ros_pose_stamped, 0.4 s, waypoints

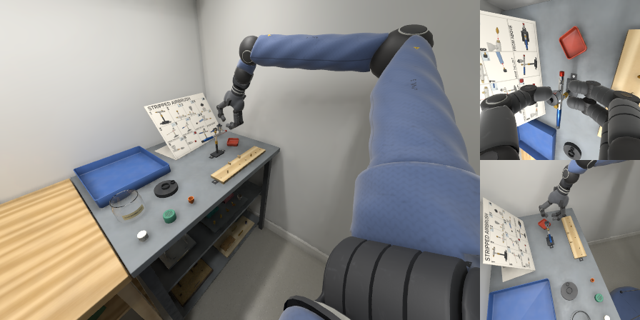R 851 -459 171, 42 13 -90, -86 -28 -44, 25, tips 0 -24 159, 15 23 160, -15 23 160. Base. Camera 129 -58 466, 70 -47 -54, -56 -83 0
pose: {position: {x: 0.8511, y: -0.4586, z: 0.1712}, orientation: {x: -0.788, y: 0.573, z: -0.133, w: 0.181}}
gripper: {position: 0.0246}
thumb: {thumb_x: 0.0000, thumb_y: -0.0243, thumb_z: 0.1588}
index: {index_x: 0.0152, index_y: 0.0227, index_z: 0.1598}
middle: {middle_x: -0.0152, middle_y: 0.0227, middle_z: 0.1598}
base: {forward: 0.0000, left: 0.0000, turn_left: 0.000}

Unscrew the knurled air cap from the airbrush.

pose: {position: {x: 0.8761, y: -0.4528, z: 0.1066}, orientation: {x: -0.800, y: 0.582, z: -0.083, w: 0.115}}
gripper: {position: 0.0247}
thumb: {thumb_x: 0.0000, thumb_y: -0.0238, thumb_z: 0.1580}
index: {index_x: 0.0152, index_y: 0.0229, index_z: 0.1599}
middle: {middle_x: -0.0152, middle_y: 0.0229, middle_z: 0.1599}
base: {forward: -0.0001, left: -0.0001, turn_left: -0.001}
